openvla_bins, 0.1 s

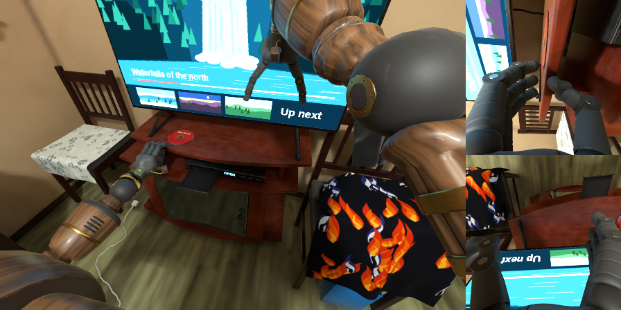R 115 -165 526, 0 78 63, -97 -16 20, 126, tips 0 -75 145, 23 74 147, 0 74 147, -23 74 147. L -295 -24 793, 24 -59 77, 0 79 61, 13, tips 0 15 144, 23 -15 146, 0 -15 146, -23 -15 146. Camera 1147, 0 -77 -63

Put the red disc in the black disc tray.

128 128 128 128 128 128 255 128 128 128 128 128 128 128 128 128 128 128 128 128 125 126 123 128 129 34 128 130 128 128 126 128 128 126 128 128 126 128
